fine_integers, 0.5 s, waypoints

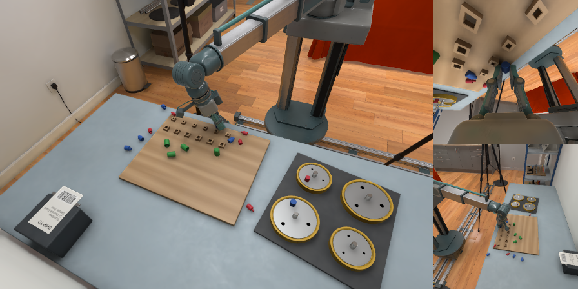R 813 -189 32, -21 27 -94, -79 -61 0, 14. Base. Camera 1369 97 633, -58 -32 -75, -41 91 -7
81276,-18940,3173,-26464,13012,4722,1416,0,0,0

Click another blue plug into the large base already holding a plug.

85802,-13624,6010,-24270,16210,4282,43,3,19,0
